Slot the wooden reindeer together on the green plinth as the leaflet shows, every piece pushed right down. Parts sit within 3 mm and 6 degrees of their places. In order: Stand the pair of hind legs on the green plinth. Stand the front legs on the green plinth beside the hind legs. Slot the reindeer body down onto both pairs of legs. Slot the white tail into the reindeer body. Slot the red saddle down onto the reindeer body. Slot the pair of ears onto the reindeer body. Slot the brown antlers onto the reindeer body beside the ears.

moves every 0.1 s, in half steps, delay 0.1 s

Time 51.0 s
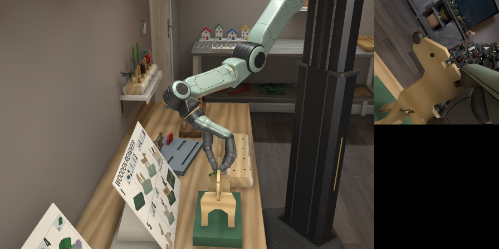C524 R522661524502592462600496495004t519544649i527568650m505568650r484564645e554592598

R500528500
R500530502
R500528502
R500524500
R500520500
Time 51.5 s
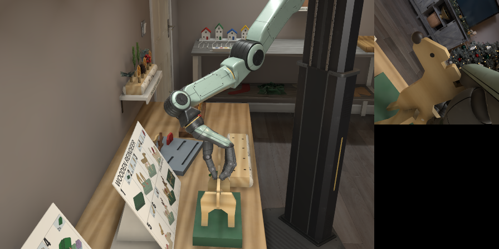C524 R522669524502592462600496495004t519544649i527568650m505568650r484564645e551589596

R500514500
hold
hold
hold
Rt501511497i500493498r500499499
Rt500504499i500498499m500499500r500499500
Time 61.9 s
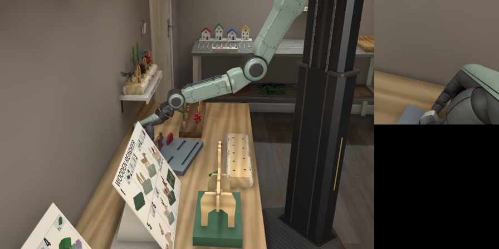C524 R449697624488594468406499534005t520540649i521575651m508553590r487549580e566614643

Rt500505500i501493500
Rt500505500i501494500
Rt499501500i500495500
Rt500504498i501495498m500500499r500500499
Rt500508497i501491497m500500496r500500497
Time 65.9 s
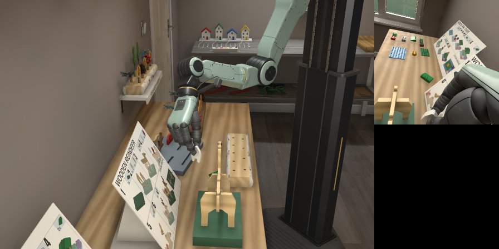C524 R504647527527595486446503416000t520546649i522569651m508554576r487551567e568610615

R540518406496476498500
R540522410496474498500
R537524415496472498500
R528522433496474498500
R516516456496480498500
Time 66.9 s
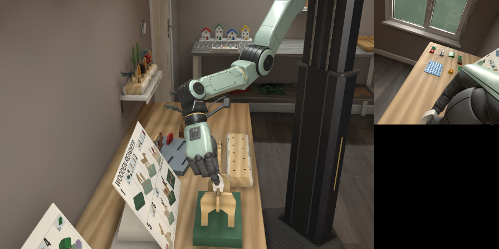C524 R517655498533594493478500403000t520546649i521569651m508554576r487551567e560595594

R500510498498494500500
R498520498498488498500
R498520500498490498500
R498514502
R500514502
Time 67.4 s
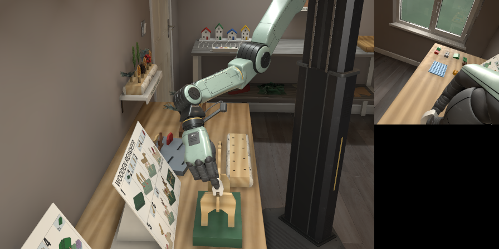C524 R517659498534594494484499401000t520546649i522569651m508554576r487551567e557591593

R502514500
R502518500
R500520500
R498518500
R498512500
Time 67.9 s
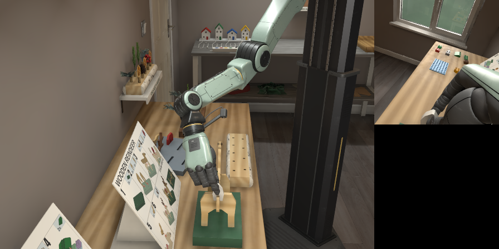C524 R517663498534594494484499401000t520546649i521569651m508554576r487551567e556590592

R500508500
hold
hold
hold
hold
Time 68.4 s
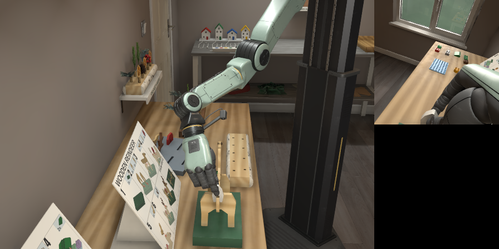C524 R517664498534594493484499401000t520546649i522568651m508554576r487551567e555589591

R502508502
R504510502502500502500
R504512502502498504500
R504514502
hold
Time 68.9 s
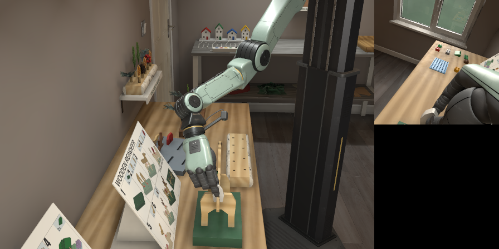C524 R517665498532595494485499401000t521546649i521569651m508554576r487551567e556589591

hold
hold
hold
hold
R502492502
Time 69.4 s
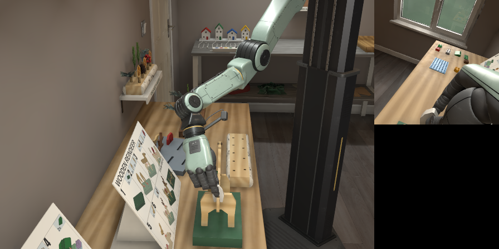C524 R517665498532595494485499401000t521546649i521569651m508554576r487551567e556589591

R502474502
R500462500
R502462500t500510496i502488496
R502478500500500500500
R500492500
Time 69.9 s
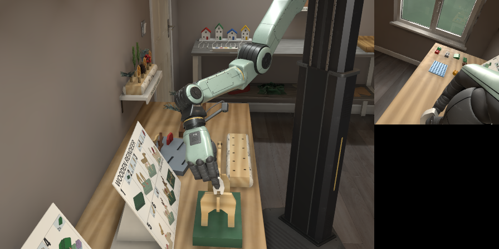C524 R517657498532595494485499401000t521546649i522569651m508554576r487551567e558592593

hold
hold
R500506500498502500500
R498510500496504500500
R500512502
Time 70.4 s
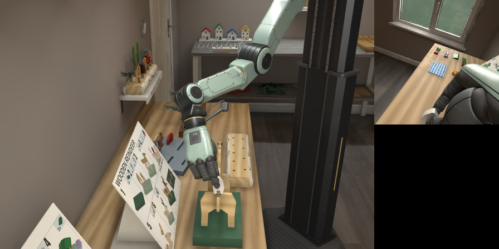C524 R517658498532595493484498401000t521545648i522568651m508554576r487551567e558593593

R500512500498502500500
R500516500
R500516500
R500518500
R500518500
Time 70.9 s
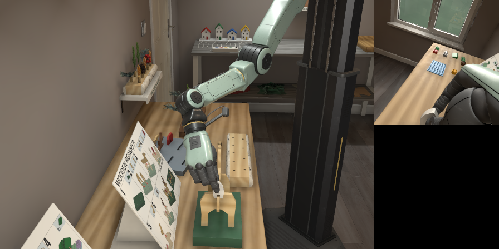C524 R517663498532594492482497402000t521545648i522568651m508554576r487551567e558593593

R500518500t499510497
R500512500
R500506500
hold
hold
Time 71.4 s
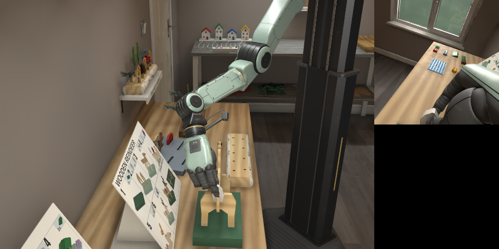C524 R517665498532594492482497402000t521545648i522568651m508554576r487551567e557592593

hold
R502488502
R502472502
R500460500
R500462500
R502478500
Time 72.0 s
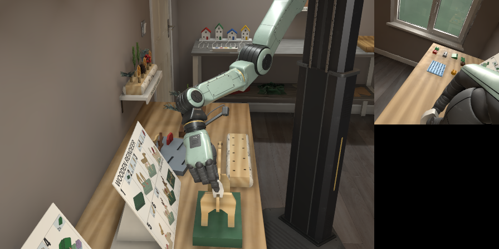C524 R517660498531595492482497402000t520545649i522568651m508554576r487551567e559594594

hold
R500500500
hold
hold
hold
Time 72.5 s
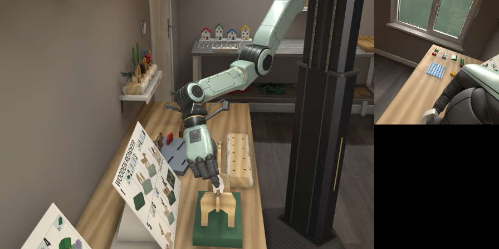C524 R517657498532595492482497402000t520545649i522568651m508554576r487551567e559594594

R500504502502506500500
R500506502502510500500
R500508502502510500500
R500506500
R500510500500502500500
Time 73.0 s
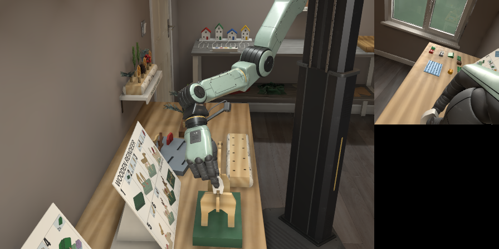C524 R517658498531595491476499403000t520545649i522568651m508554576r487551567e561596595

R500512500
R500514500
R500516500
R500518500
R500520502
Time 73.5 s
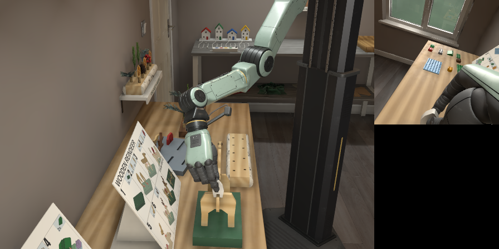C524 R517661498531595491476499403000t520545649i522568651m508554576r487551567e560596595

R500516500
R498512500
R500506500
hold
hold
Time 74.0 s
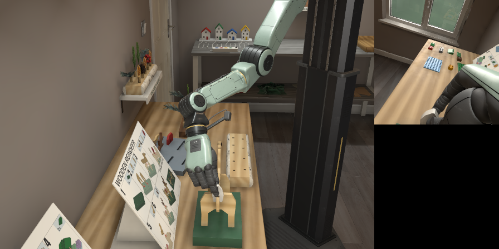C524 R517665498531594491476499403000t520545648i522568651m508554576r487551567e560595594

R500506500
hold
hold
Rt500507498i502491497
Rt500502499i501497499
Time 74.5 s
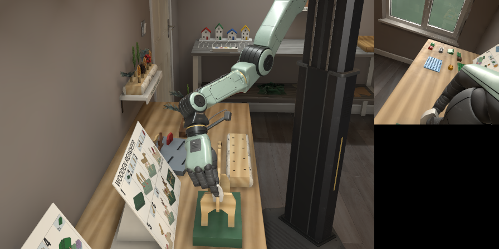C524 R517665498531595491476499403000t520545648i522568651m508554576r487551567e560595594

Rt500499500i500501500
hold
Ri499501500
Rt499498500
Rt499496500i499503499
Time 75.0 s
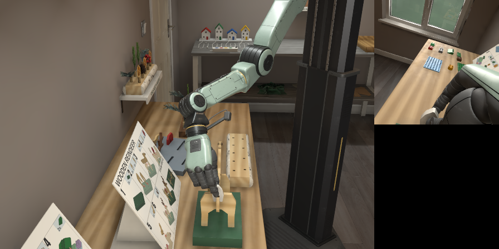C524 R517665498531595491476498403000t521545648i521571651m508554576r487551567e560595594

Rt499491500i499507499m500499503r500499504
Rt499488500i499508499m500497505r500497507
Rt498487501i499505500m500499508r500497508
R500500502t498488501i500501500m500500505r500499507
R498480502m500500504r500500505
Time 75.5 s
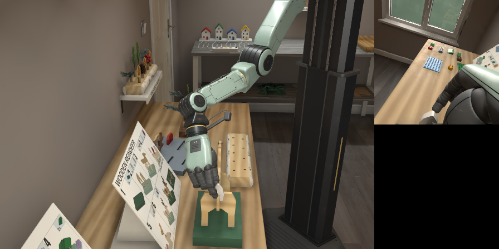C524 R517665498531595491476499403011t520535648i520578650m508552583r487548576e560595594

R493458507500502500500t499493501m500500503r500500504
R486454523502506502500t500503500i500499500
R482464542504510504500t501503500m500501505
R479478560504516506500t501507499i500496499m500501502r500500499
R476488572505520510500t501502500i500501500m500501503r500500501
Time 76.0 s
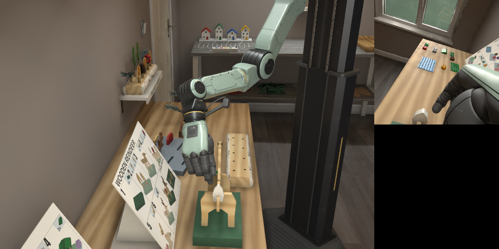C524 R513655504528595491470500405014t519532648i521577650m508552588r487548579e562599599

R477494584507524511500t500502500i500498500r500501500
R474496593509526513500t500504499i500496499m500500499r500500499
R474498597511528515500t500501500i500501500m500500501r500500501
R472500599513528515500r500500501
R474502599513528515500r500500501
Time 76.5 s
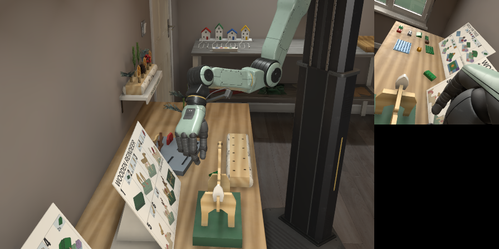C524 R505654529514599492447501415009t520536648i521575649m508553589r487548580e573612615

R474504599513528515500
R474506599515528515500
R474508597515530515500
R474510597515530513500
R476512598517528511500
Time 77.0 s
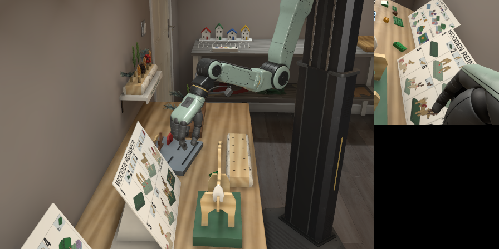C524 R498655556499600502426501433011t520535648i521577650m508553590r487548580e584619627

R476512598519528510500
R476514596519528510500
R474516597519528510500
R476518596519528510500
R476520596519530508500
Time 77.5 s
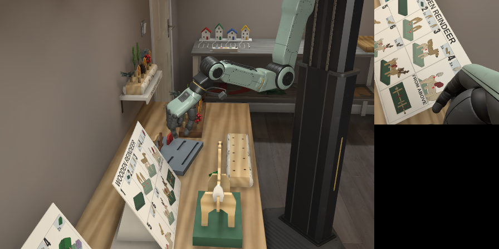C524 R491658584493598519410502455011t520535648i521577650m508553590r487548580e591621634

R476520596521530506500
R476522598521528506500
R478526596520528504500
R480528596520528504500
R478528596520528504500
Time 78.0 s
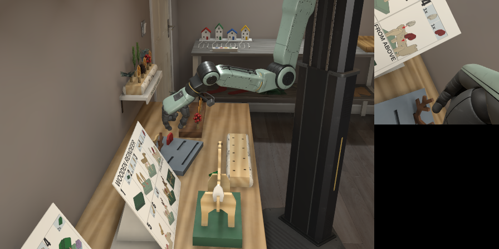C524 R484665614496592539401502485011t520535648i521577650m508553590r487548580e592622638

R480532596520530502500
R480534596518530500500
R480538594518528500500
R482542592518528500500
R484546590518528498500
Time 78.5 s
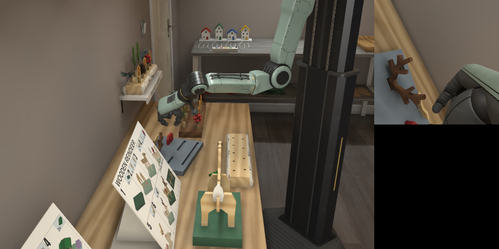C524 R480674641508585552401502513011t520535648i521577650m508553590r487548580e587621638

R485552588518528498500
R490556573514526501500
R494554553508520501500
R499538530506512499500
R501518512
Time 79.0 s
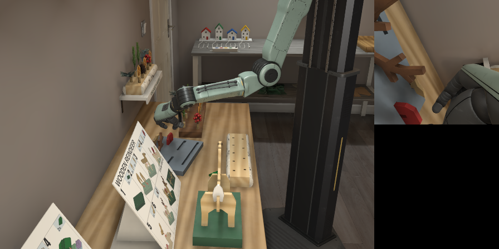C524 R478686658521579558406500533011t520535648i521577650m508553590r487548580e578619638

hold
hold
R501518506
R501536510498498502500
R501538510
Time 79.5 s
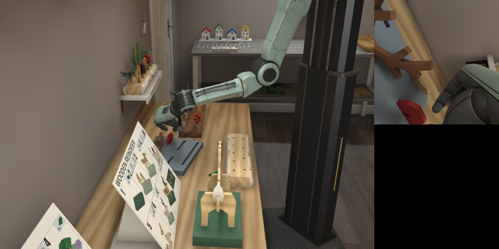C524 R478691660520579558406500533011t520535648i521577650m508553590r487548580e576618638

R503528510
R503514506
hold
hold
Rt500501500
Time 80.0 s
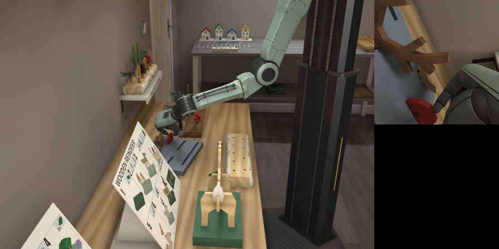C524 R478695661520579558406499533011t520535648i521577650m508553590r487548580e576618639

Rt500504500i500497500
hold
Rt500504500i500496500
Rt500503500i500496500
Rt500503500
Rt500503500i501496500
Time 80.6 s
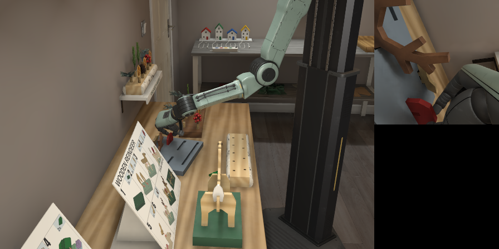C524 R478695661520579558406499533004t520540648i521573650m508553590r487548580e576618639

Rt500503500i501496500
Rt499503500i500496500
Rt499503500i500496500
Rt499500500i500499500
Rt501504499i501496499m500500498r500500498
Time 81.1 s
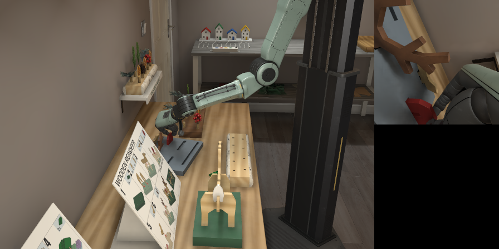C524 R478695661520579558406499533000t519543649i522569650m508553590r487548580e576618639

Rt501508497i501492497m500499496r500500496
Rt501509497i501491497
R500498500t501510497i501490497m500500496r500500496
R500488500m500500496r500500497
R500474500m500500496r500500497
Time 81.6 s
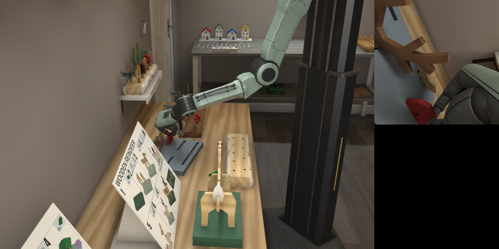C524 R478695661520579558406499533000t520544648i522567650m508552585r487549575e576618639

R500462500m500500496r500500497
R502458500
R500472500m500500496r500501497
R500490500
Rm500500497r500501497
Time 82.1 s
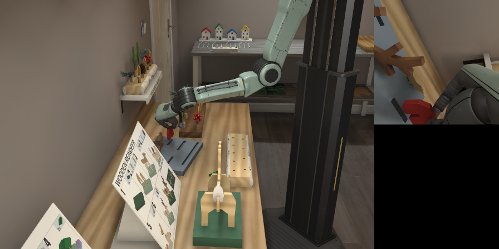C524 R478686661520579558406499533000t519544648i522567650m508552580r487549571e579619639

hold
R500498498500498500500m500501498r500501498
R501482492500490498500
R502464480498478498500
R502448458496470498500m500501499r500501499
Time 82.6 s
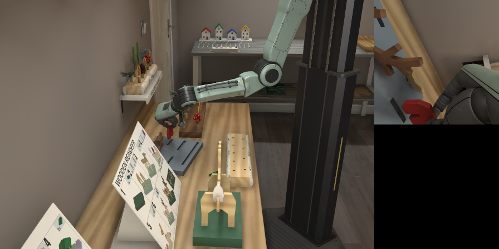C524 R478685660518579558405500530000t519544648i522567650m508553576r487550568e580619639

R503438438496466498500
R503436423496466498500
R505440415496468498500
R506444411498472498500
R506446409498472498500
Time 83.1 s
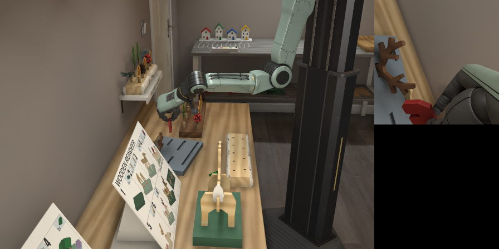C524 R479669643501581559400502499000t519544648i522567650m508554576r487551567e590622640

R508448407498472498500
R512452407498474498500
R512454405498474498500
R514456404498474498500
R516458404496474498500
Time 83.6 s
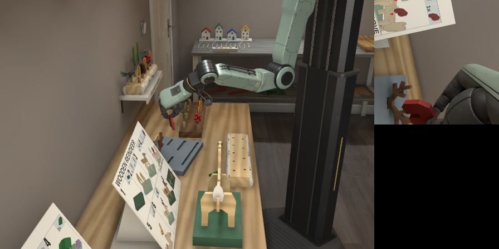C524 R481655617486582556404502473000t519544648i522567650m508554576r487551567e591622636

R518460402496474498500
R520464402498474500500
R522466402498474500500
R526468401498474498500
R528472403498474498500
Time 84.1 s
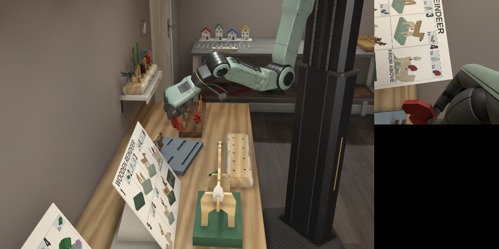C524 R485644590473583549414502450000t519544648i522567650m508554576r487551567e589621630

R528474403498474500500t502509498
R530478403498474500500
R534482403498472500500
R538486404496472500500
R540492406496470500500
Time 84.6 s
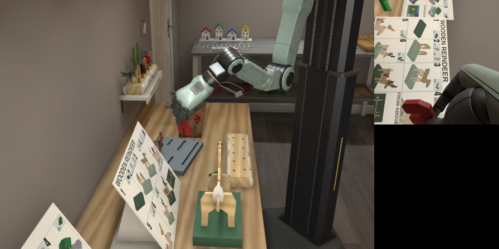C524 R493637562461583540429501429000t519544648i522567650m508554576r487551567e588619622

R542496406498470500500
R546502408498468500500
R548510410496468502500
R551522413494466503500
R551532419494466503500
